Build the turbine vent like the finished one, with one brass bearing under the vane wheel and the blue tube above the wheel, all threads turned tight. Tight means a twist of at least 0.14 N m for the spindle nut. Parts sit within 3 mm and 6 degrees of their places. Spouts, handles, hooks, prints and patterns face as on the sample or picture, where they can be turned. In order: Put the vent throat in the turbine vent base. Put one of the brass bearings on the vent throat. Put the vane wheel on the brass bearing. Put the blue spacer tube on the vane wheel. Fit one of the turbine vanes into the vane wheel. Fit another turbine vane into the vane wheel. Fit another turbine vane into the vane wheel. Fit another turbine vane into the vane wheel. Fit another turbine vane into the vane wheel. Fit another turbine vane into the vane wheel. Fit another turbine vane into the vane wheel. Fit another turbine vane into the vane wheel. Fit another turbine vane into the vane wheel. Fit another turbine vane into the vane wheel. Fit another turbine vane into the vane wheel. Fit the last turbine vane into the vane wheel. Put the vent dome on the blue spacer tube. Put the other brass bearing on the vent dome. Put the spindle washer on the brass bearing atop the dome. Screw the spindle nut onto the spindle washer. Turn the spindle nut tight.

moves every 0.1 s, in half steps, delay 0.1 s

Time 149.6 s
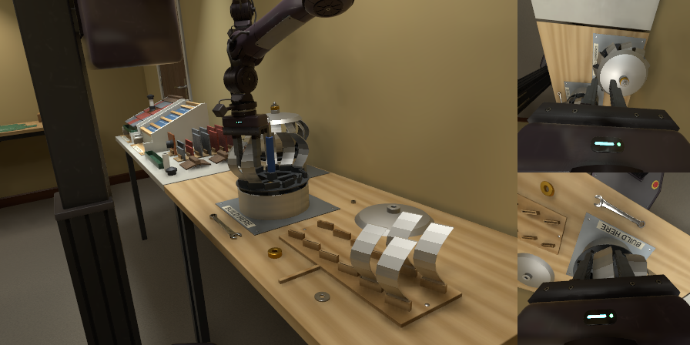C517 R488563490501600497415502553042e534467442 L488515599500600499589500547022e417426590

R498428496e509414512
R499442494e504430505 Le506504499
R505466484499502502500e505464486
R514490468500506500500e509486466
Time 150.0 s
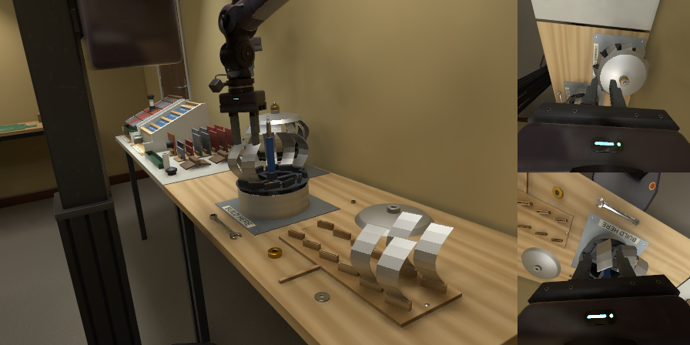C517 R488551488501600497415502553045e535453442 L488515600500600499589500547022e417426590

R527508445501510498500
R539516424503512500500
R547518407503514500503
R552522396503516500500
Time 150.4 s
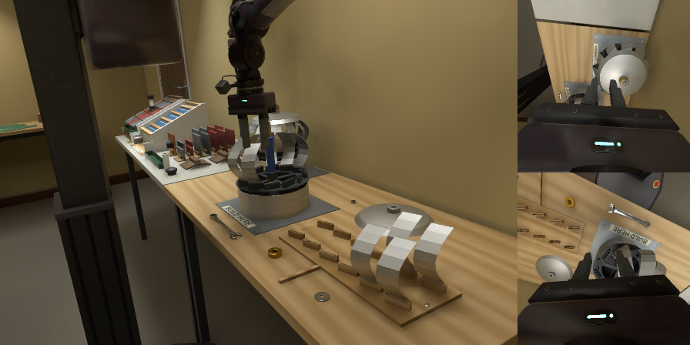C517 R497554473501600499421502561045e538453422 L488515599500600499589501547022e417426590

R552524394504516498500e489498355
R552522394502518497500e470496356
R555520396501518498500e451500354
R554522398503516500500e426518344
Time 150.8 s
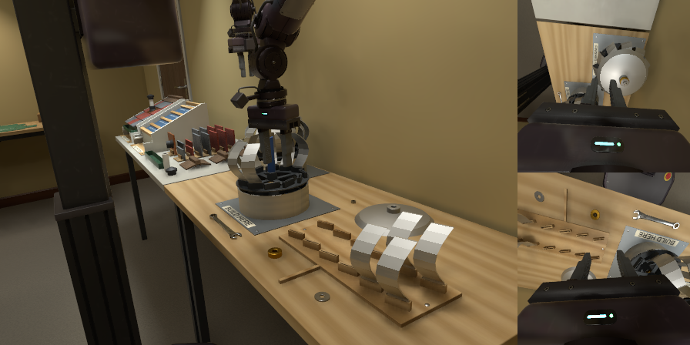C517 R509559450502600500429501571048e531453389 L488515599500600499588500547022e417426590

R552524396504518498500e403528354
R554524390502518497500
R555522393503518500500
R554522395503518500500
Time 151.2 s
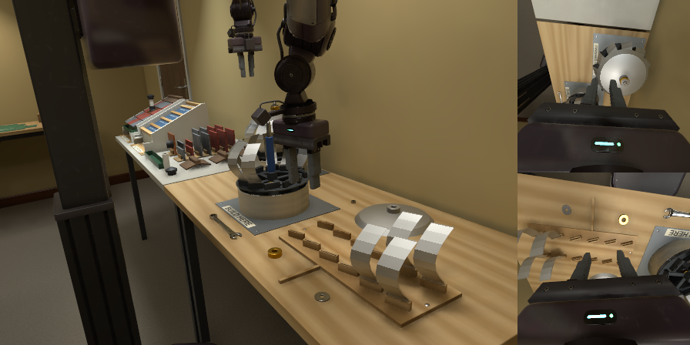C517 R521564427503600503439499580048e509457361 L488515599500600500589500547022e417426590

R554522395501516498500
R551522398501516498500
R547518410504514498500
R539514424503512500500
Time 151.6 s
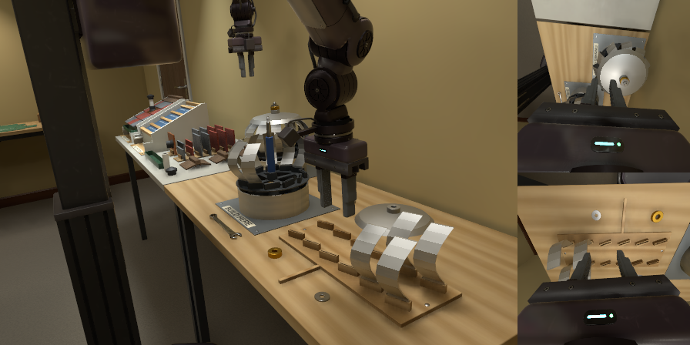C517 R532569405504600505449498586048e494456352 L488515599500600500589500547022e417426590

R526510447501510498500
R515506471
R505502486
hold
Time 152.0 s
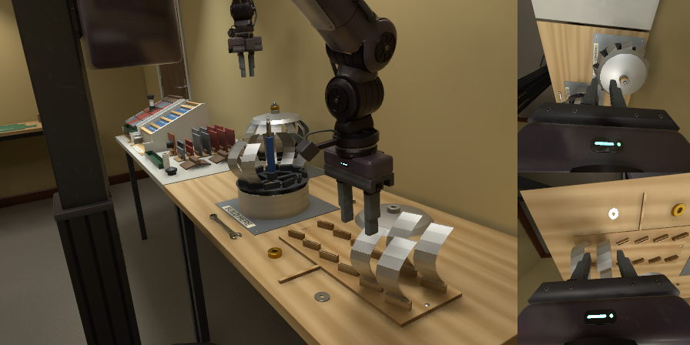C517 R537571397504600505453497588048e492456351 L489515599500600500589500547022e417426590

hold
hold
hold
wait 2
R498498503
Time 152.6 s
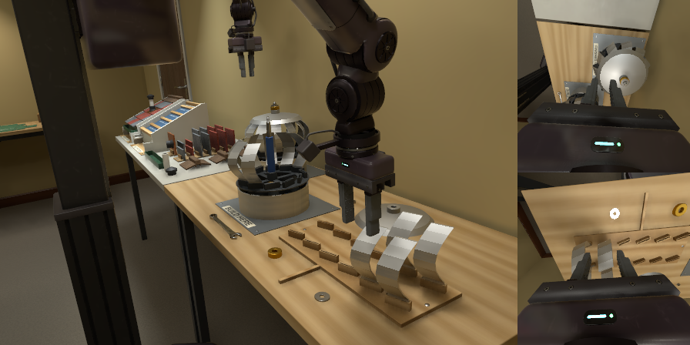C517 R537571397504600505453497588048e492456351 L488515599500600500589500547022e417426590

hold
R496498502
hold
hold
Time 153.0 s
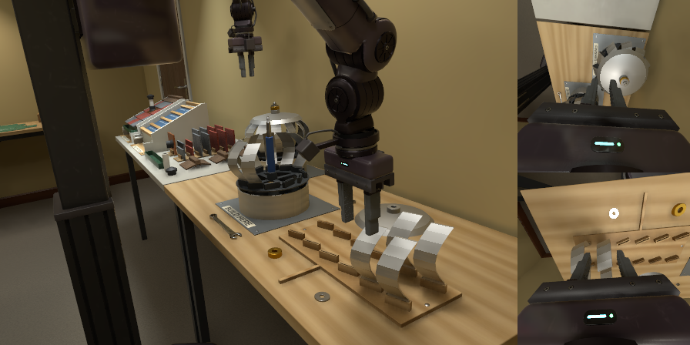C517 R537571397504600505453497588048e492456351 L488515599500600500589500547022e417426590

hold
R500508500500502500500
R500520500
R499538502497500500500
R500554503
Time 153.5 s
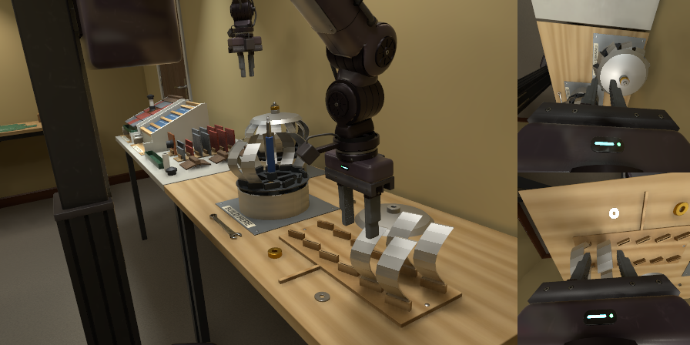C517 R537574397504600505454498589048e496456353 L488515599500600500589500547022e417426590

R502562504500500500500
R500560503500500500474
R499544502
R499526502
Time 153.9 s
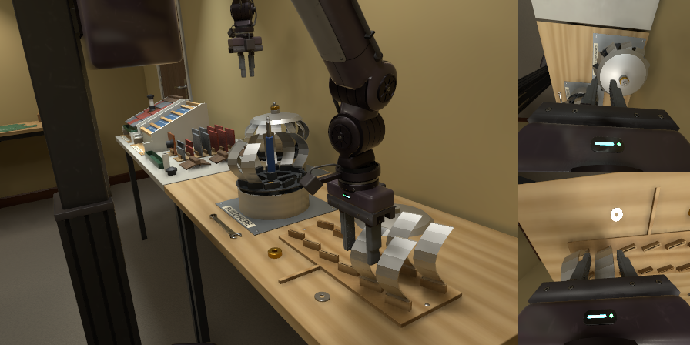C517 R538588398504600504454498589048e506459359 L489515599500600500589501547022e417426590

R497510500
hold
hold
hold
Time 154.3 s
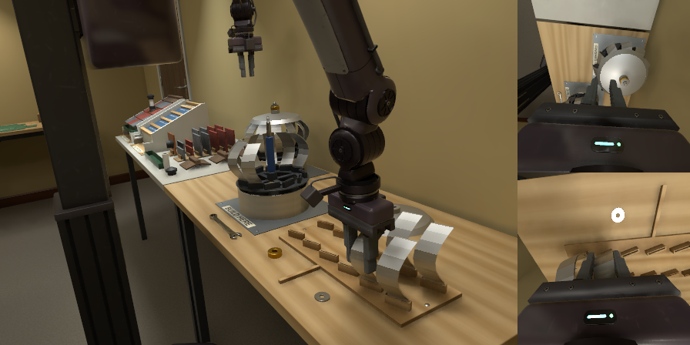C517 R538590398504600504454499589034e507460360 L488515599500600500588500547022e417426590

R496488499
R494476501
R491466508500496500500
R484464523500490500500
R476468550500482500500
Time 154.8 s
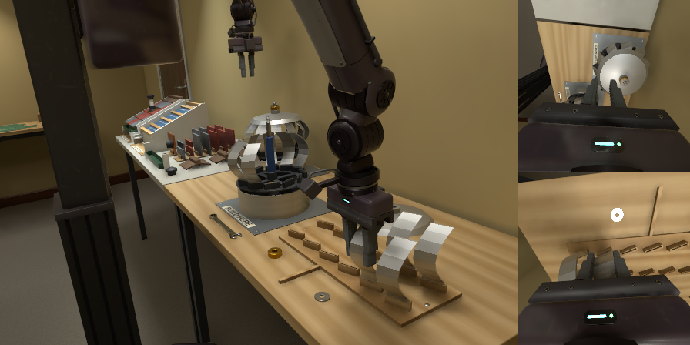C517 R536585399504600504452499588034e503458357 L489515599500600500589500547022e417426590

R468472571497474500500
R461470589496468499500
R455468597496464499500
R452466602497462500500
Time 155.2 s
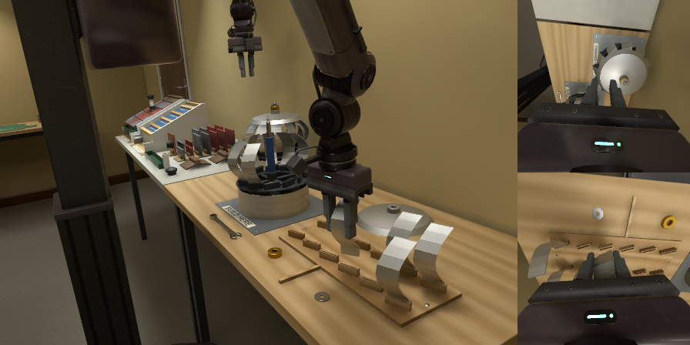C517 R529578416504600503435501576034e509459362 L489515599500600500588501547022e417426590

R452466602497462500500
R453466600497460500500
R453468600497460500500
R453468600497462500500
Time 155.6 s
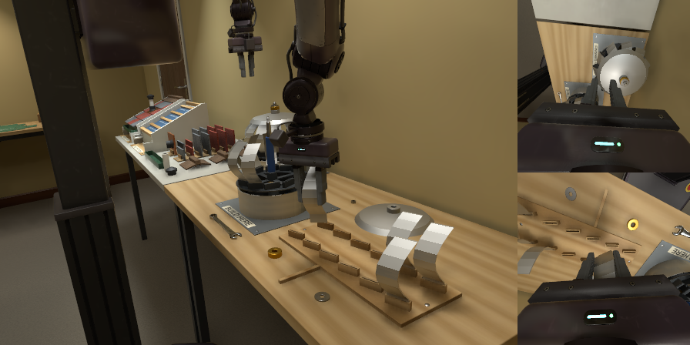C517 R519571439503600501415502552034e523463377 L488515599500600500589500547022e417426590

R453466603497462500500
R452466602496462502500e556508630
R453468600496462502500e546502634
R454470596497464500500e531496633
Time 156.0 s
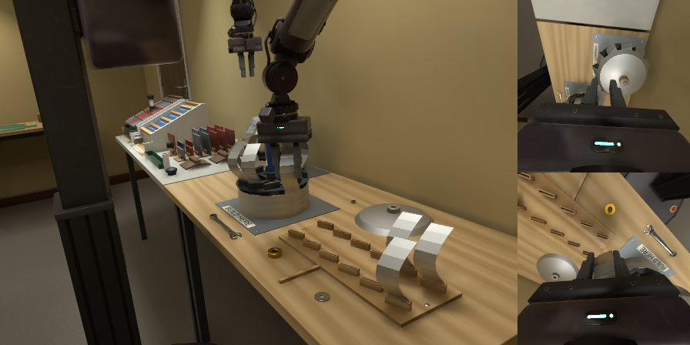C517 R509564461502600499403502525034e535465404 L489515599500600500589500547022e417426590

R459474589497468500500e520480627
R471490576499478502500e506482606
R485508562499488502500
R495514542
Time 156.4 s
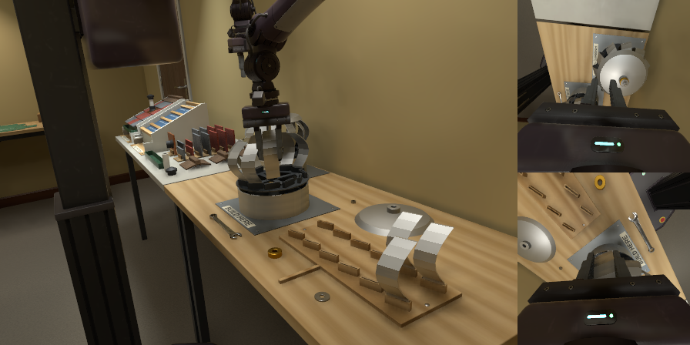C517 R502560480502600497400502505034e537463427 L488515600500600499589500547022e417426590

R499512524503498500500
R500508510
hold
hold
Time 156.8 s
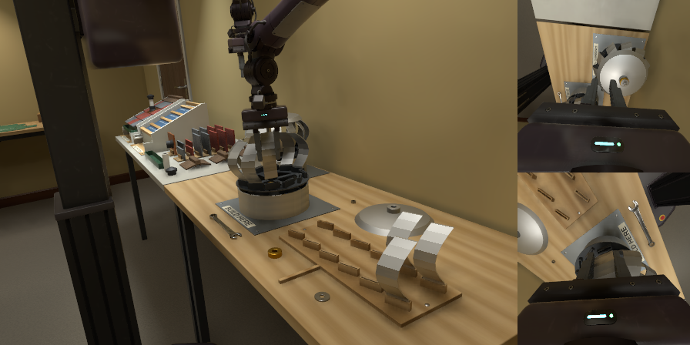C517 R502563486502600498400502503034e536464430 L488515599500600500589500547022e417426590

hold
hold
hold
R501498496
hold
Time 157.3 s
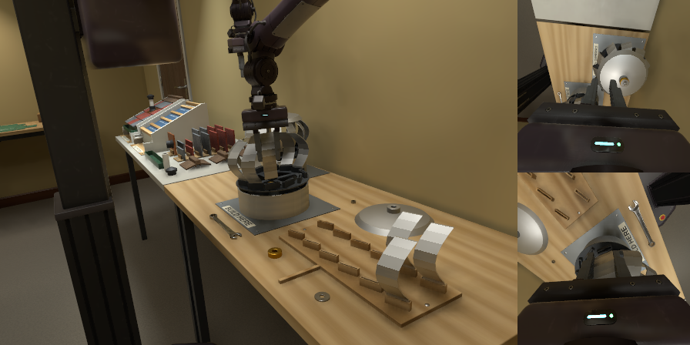C517 R501563486502600498400502503034e536464430 L488515599500600499588500547022e417426590

hold
R498500496
hold
hold
hold
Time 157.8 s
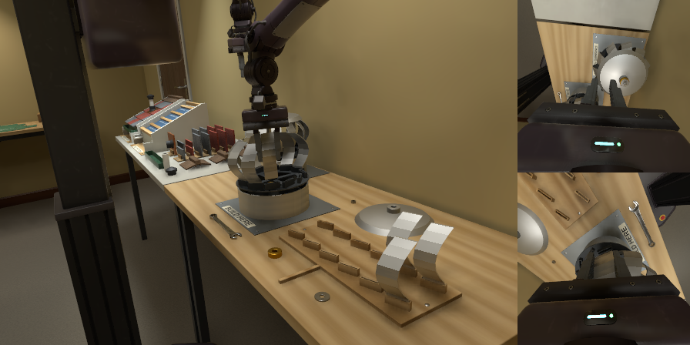C517 R502563485502600498400502503034e537464430 L488515599500600499589500547022e417426590

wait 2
R500500497
R501504496499500502500
R499508494
R498510496
R500510497
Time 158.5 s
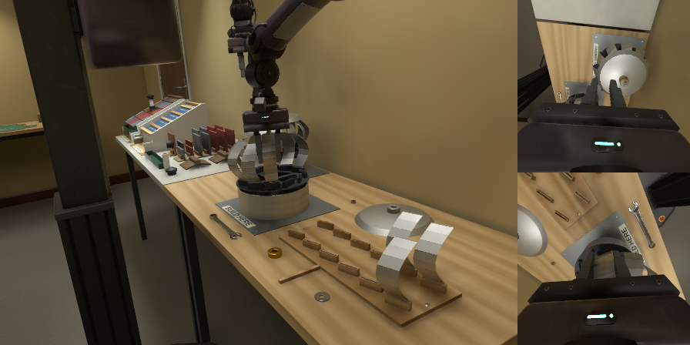C517 R502565485501600497400501503034e536465430 L488515599500600499589500547022e417426590

R498508499
R498508499
R500510497
R500510497
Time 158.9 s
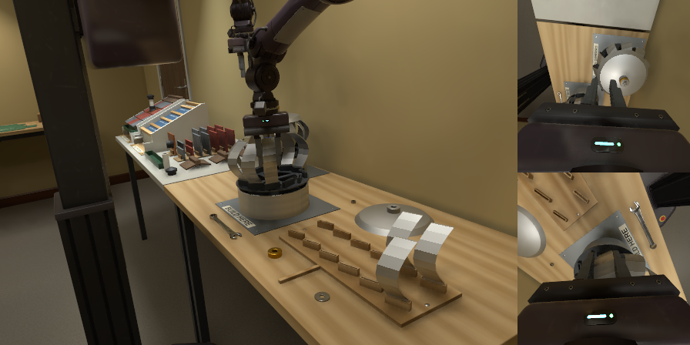C517 R502567485501600498400501503034e536466430 L488515599500600499589500547022e417426590

R500510497
R500508497498500499500
R498508496
R498506496
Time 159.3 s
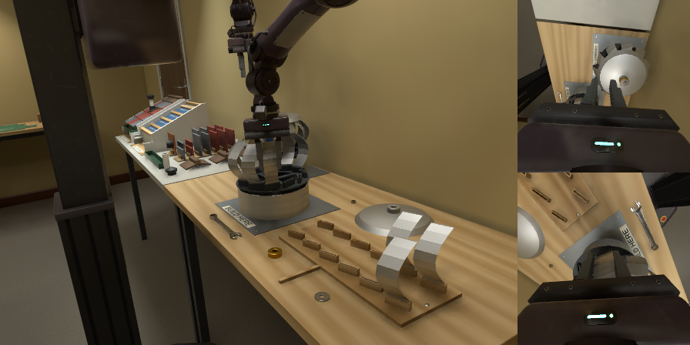C517 R502569485502600497400502503034e536468431 L488515599500600499589500547022e417426590

hold
R500500497
hold
hold
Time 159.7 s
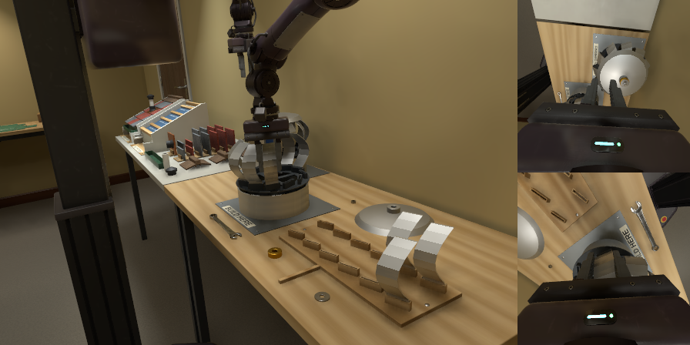C517 R502570485502600497400502503034e536468431 L488515599500600499588500547022e417426590

R491498498500510500500
R483498499500520500500
R474498500502526501500
R470498502503530500500
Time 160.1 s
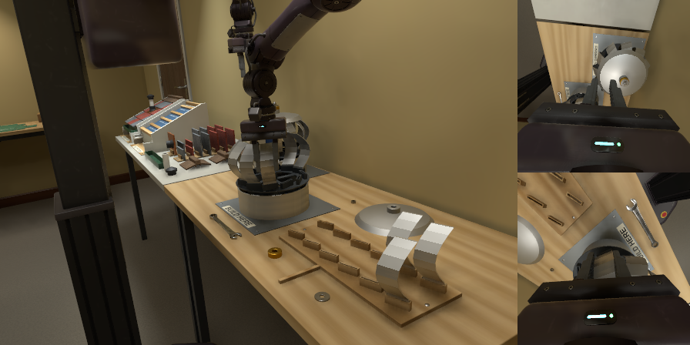C517 R499569485501600497401502516034e535470432 L488515599500600499589500547022e417426590

R468498506500532500500e495510519
R468500508500532500500e493510525
R470500510500532500500
R471498511502532501500
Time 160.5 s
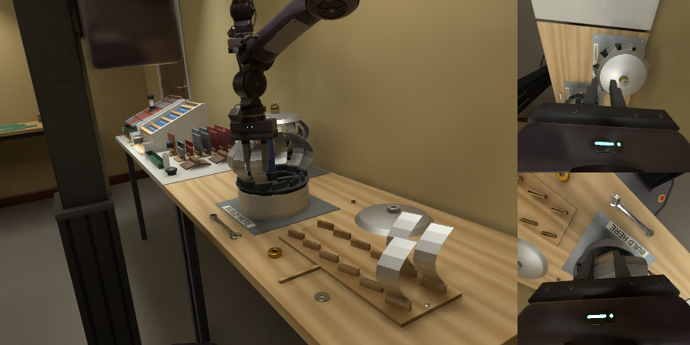C517 R492570487501600497408502540034e534473436 L488515599500600499589500547022e417426590

R475498509502528501500
R482498507500520500510
R490500503500510500508
R496500499
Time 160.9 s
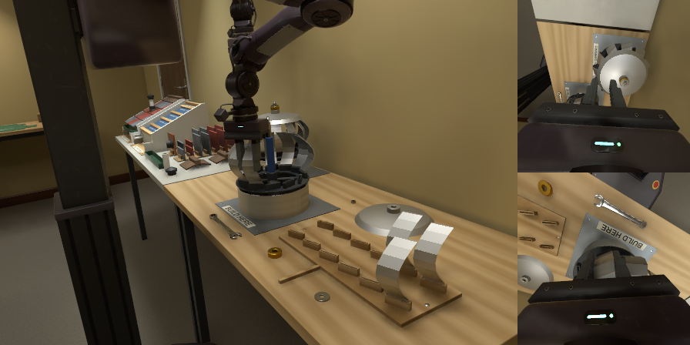C517 R488569489500600497416502554034e532475439 L488515599500600500589500547022e417426590

hold
hold
hold
hold
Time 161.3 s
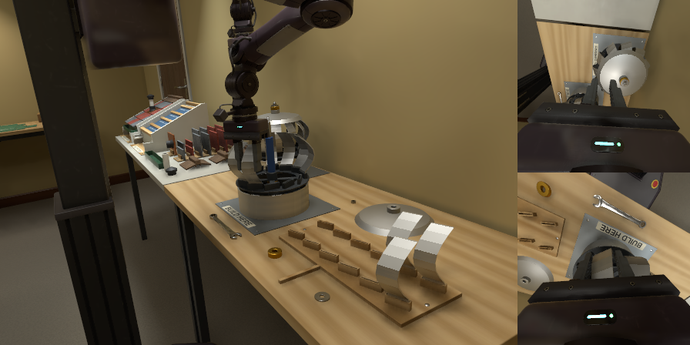C517 R488569489500600497416501554042e532475439 L488515599500600500589500547022e417426590

hold
R500486497e504478508
R500470497e507458513
R498444499500500500503e509436517
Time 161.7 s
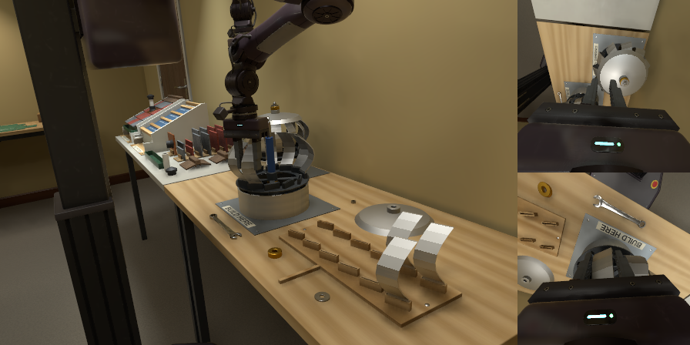C517 R488566489500600497416501554042e533471440 L488515599500600500589500547022e417426590

R498426499e510424513
R500428497e505424509
R501442493500502500500e506438499
R509468482500504500500e508464483
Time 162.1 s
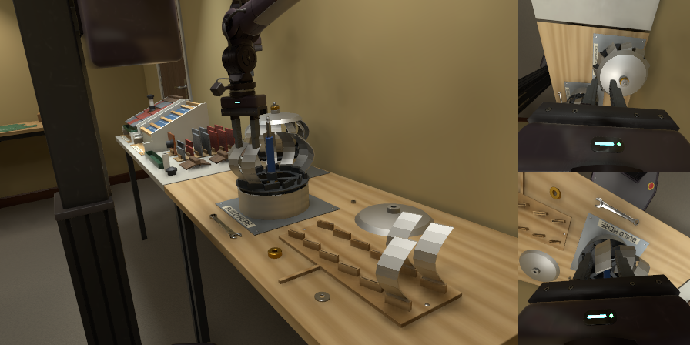C517 R488552489500600497416501554045e535455442 L488515599500600499588500547022e417426590

R523492467501506498500
R542506446501508498500
R556516427501512498500
R566520415503514500500e509498381
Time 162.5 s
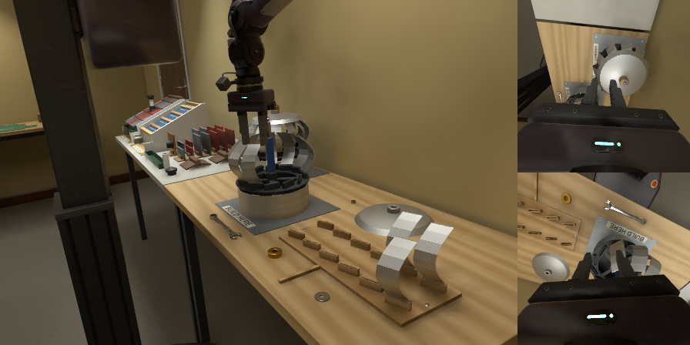C517 R497552479501600498420502560045e538454427 L488515599500600499589500547022e417426590

R572522407504516498503e496494365
R576520405502516497500e483496365
R575520404501516498500e469500367
R575522406503518500500e457502373
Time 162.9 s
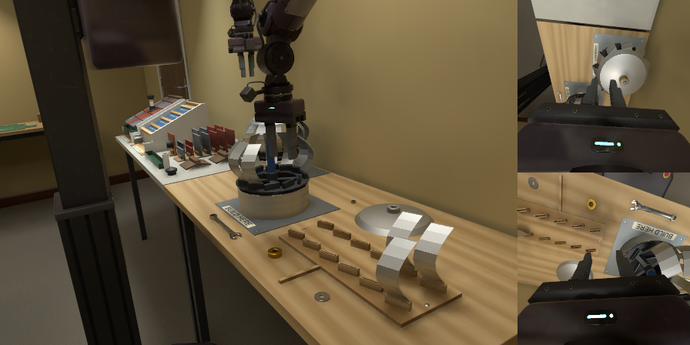C517 R513557458501600500428501569047e534453397 L488515599500600499588500547022e417426590

R575522406504518498500e443514378 Le510500500
R575522406502516497500e438518394
R575522404501516498500e441510413
R575520406502516497500e445502434
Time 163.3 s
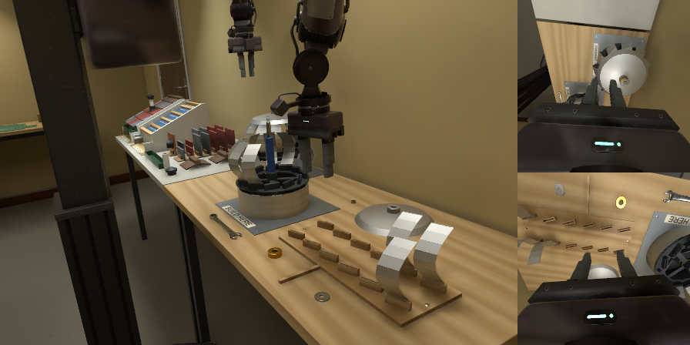C517 R530562438502600502437500578048e520455373 L488515599500600500589500547022e417426590

R575520406502518497500e447506444
R575522406503518500500
R571520408503516500500
R563516422502514497500
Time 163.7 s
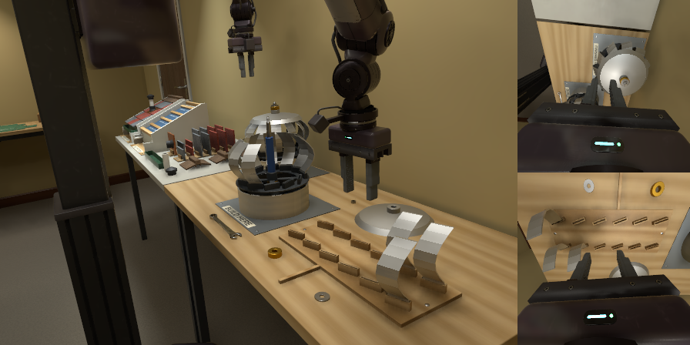C517 R547567417503600504448498585048e510456362 L488515599500600500588500547022e417426590

R550514435501512498500
R532512459
R516508479501504498500
R506504492
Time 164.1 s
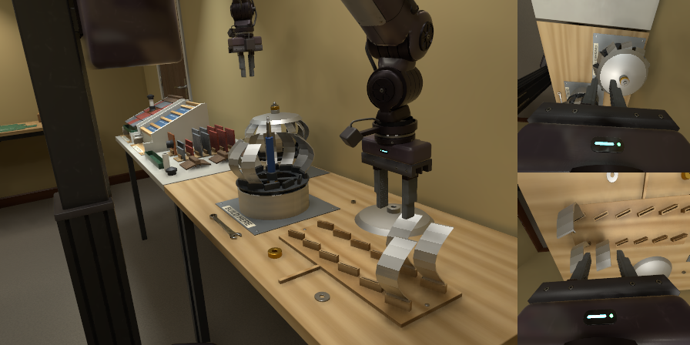C517 R556570407504600505453497588048e509457361 L489515599500600500589500547022e417426590

hold
hold
hold
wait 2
R496498502
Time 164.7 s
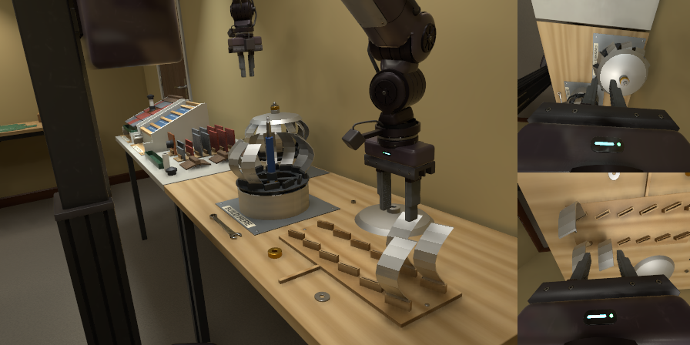C517 R556570407504600505454498589048e509457361 L489515599500600500589500547022e417426590

R495498504
hold
hold
hold
R497508500
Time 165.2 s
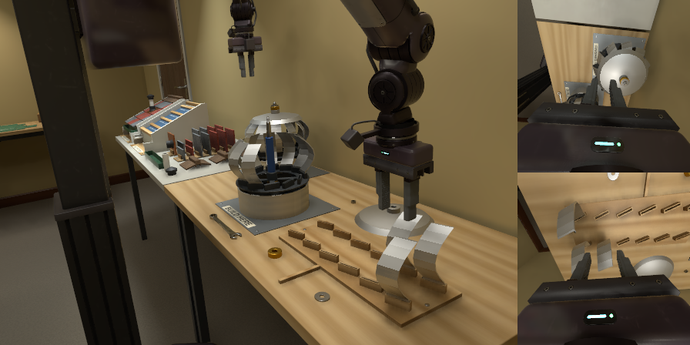C517 R555570407504600505454498589048e509457361 L488515599500600500589500547022e417426590

R498520503
R499540504499500502500
R500556503
R500562503
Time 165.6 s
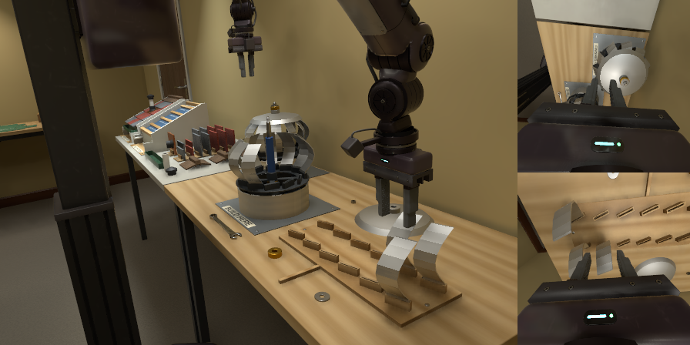C517 R556577408504600504454498589048e514459366 L488515599500600500589500547022e417426590

R500560503500500497474
R499544502
R497526500
R497510500500500500500
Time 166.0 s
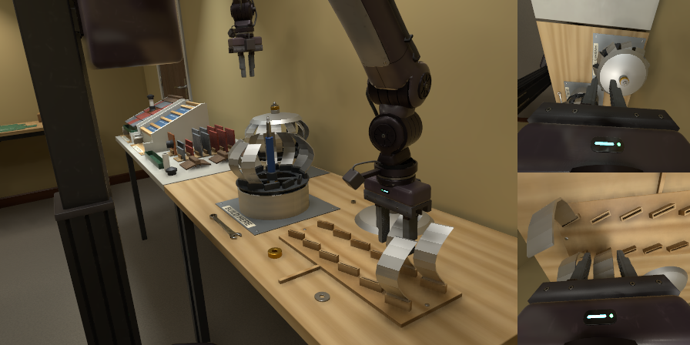C517 R556589408504600504454498589048e518463370 L489515599500600500589500547022e417426590

hold
hold
R499498502
hold
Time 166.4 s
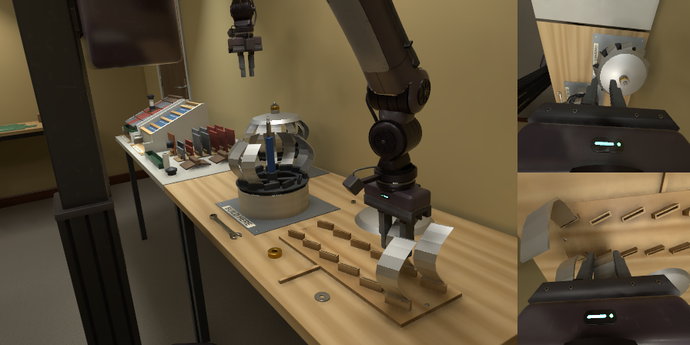C517 R556590408504600504454499589034e518463371 L489515599500600500589500547022e417426590

hold
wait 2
R497486500
R496474502
R490468510500494500500
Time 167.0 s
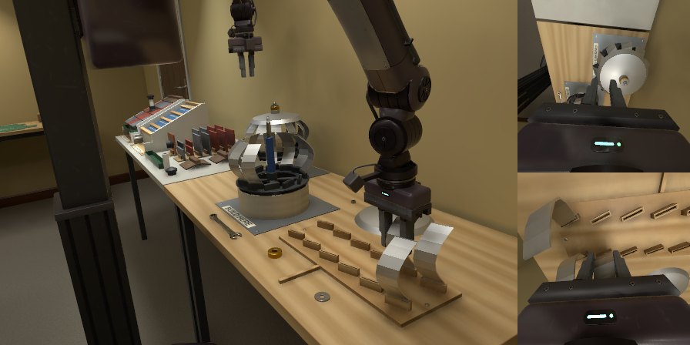C517 R556587408504600504454499589034e517462370 L489515599500600500589501547022e417426590

R480466520500490500500
R464466540500482500500
R449470559498474499500
R438472576497468500500
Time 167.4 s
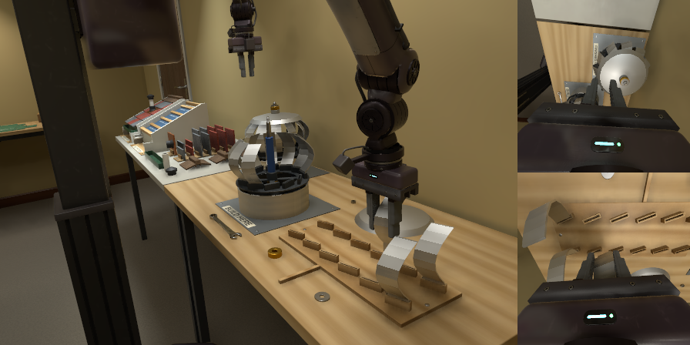C517 R549580417504600504442499581034e515460368 L488515599500600500588500547022e417426590

R432470584497464500500
R430468587497462500500
R427468588497460500500e539500545
R430468587497462500500e544502557
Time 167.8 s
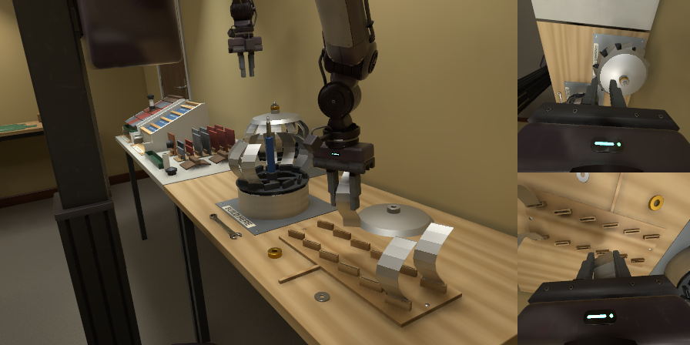C517 R534574436503600503421501561034e521461374 L488515599500600500589501547022e417426590

R430468587498462503500e549502571
R428468586498462503500
R428466586497462500500
R428468586497462500500
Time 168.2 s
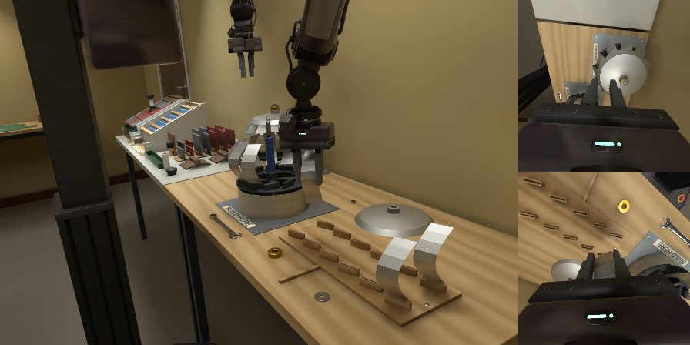C517 R519567456502600501407501536034e531462391 L489515599500600500589500547022e417426590

R428470586499462502500e535504611
R434470583499464502500e527498612
R441474576499468502500e515500608
R459492569499478502500e507506592
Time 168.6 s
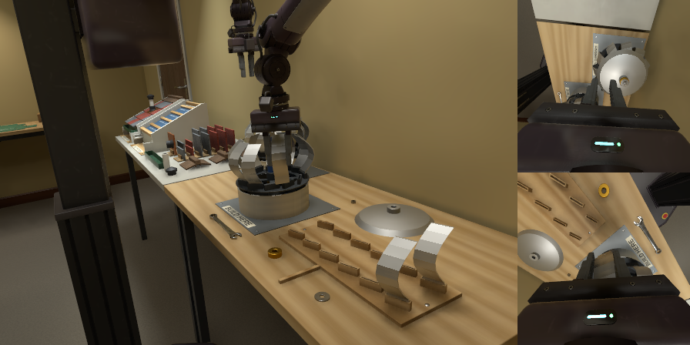C517 R504560474501600500400501509034e537462415 L488515599500600500589500547022e417426590

R477508558502488501500e499512570
R491514541e496512545
R499512524
R500506510500500500500
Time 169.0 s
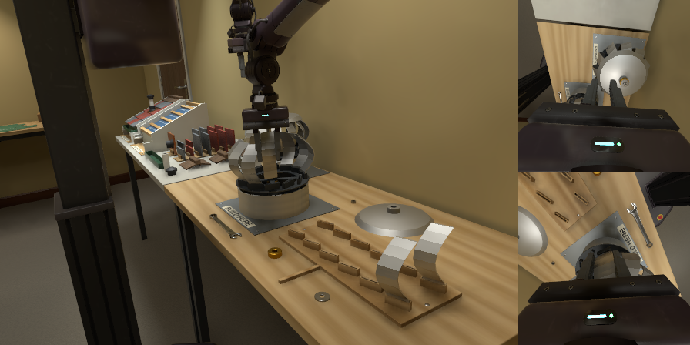C517 R501563485500600500400500504034e537465427 L488515600500600499588500547022e417426590

hold
R500500497
hold
hold
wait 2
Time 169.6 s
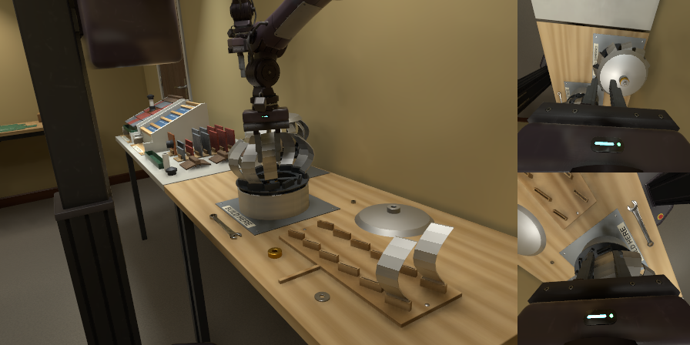C517 R501563485500600500400500503034e537465428 L488515599500600499588500547022e417426590

hold
R499498494
R501498493
hold
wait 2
